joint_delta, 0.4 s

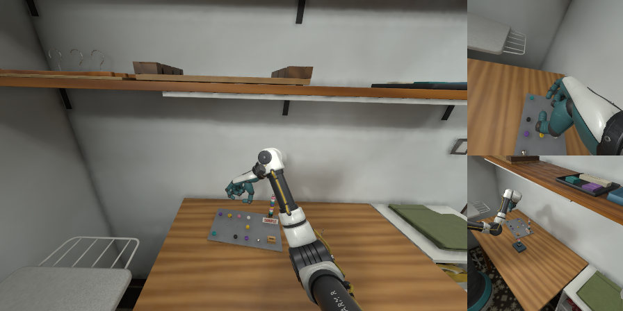R joints 49 33 92 67 -108 -12, 543 -316 207, -15 20 -97, 80 60 0, 17, tips 17 24 106, 17 70 108, 7 43 74, -10 40 66, -21 39 60. Torso joints 313. Base. Camera 105 -48 628, 80 -44 -40, -47 -88 3

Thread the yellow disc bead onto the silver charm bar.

R498502502503502501501t500500500i500500500m500500499r500500500l500500500 B501503551
